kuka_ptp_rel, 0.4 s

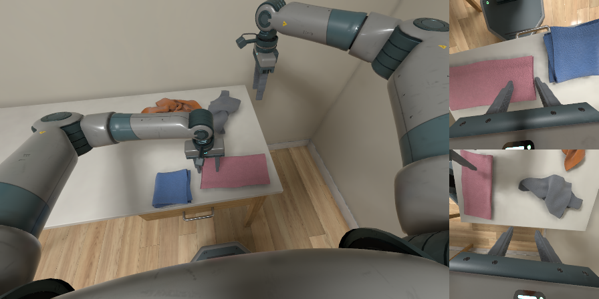R joints 92 34 -93 81 -88 89 -40, 703 -227 1038, 0 -1 -100, 100 -6 0, 60. L joints 70 19 -93 111 69 -88 91, 474 7 862, 0 0 -100, 5 100 0, 60. Torso joints 775. Base. Head -8 55. Camera 128 -11 1489, 56 -8 -82, -14 -99 0

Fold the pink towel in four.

R: PTP_REL {A1 -0.01, A2 -0.02, A3 -0.01, A4 -0.05, A5 0.01, A6 0.00, A7 -0.03}
L: PTP_REL {A1 -0.84, A2 -0.34, A3 -0.52, A4 -1.10, A5 -0.93, A6 0.65, A7 -0.39}
L: GRIP(45.3)
